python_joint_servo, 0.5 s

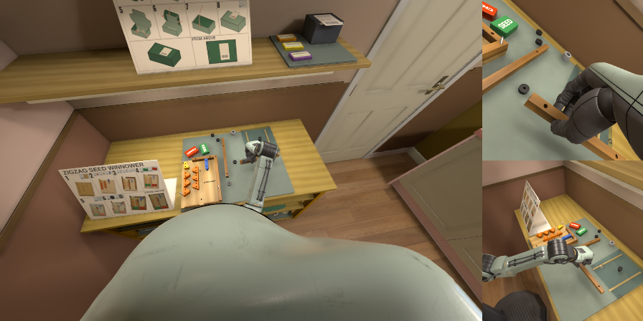R joints 36 12 101 19 -81 -30, 566 -257 102, 1 0 -100, 100 -7 1, 12, tips 20 38 149, 30 69 150, 8 69 150, -14 51 67. Torso joints 748. Base. Head -20 57. Camera 96 -25 876, 52 -19 -84, -34 -94 0
arm.servo_j([0.636, 0.205, 1.769, 0.334, -1.411, -0.525])
arm.gripper.move(0.012)
arm.move_thumb(0.020, 0.038, 0.149)
arm.move_index(0.030, 0.069, 0.150)
arm.move_middle(0.008, 0.069, 0.150)
arm.move_ring(-0.014, 0.051, 0.067)
torso.move(0.748)
base.move(0.000, 0.000, 0.000)
head.move(-0.350, 0.990)

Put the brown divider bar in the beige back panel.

arm.servo_j([0.518, 0.134, 1.910, 0.553, -1.669, -0.877])
arm.gripper.move(0.000)
arm.move_thumb(0.022, 0.061, 0.141)
arm.move_index(0.029, 0.059, 0.146)
arm.move_middle(0.007, 0.056, 0.144)
arm.move_ring(-0.014, 0.052, 0.067)
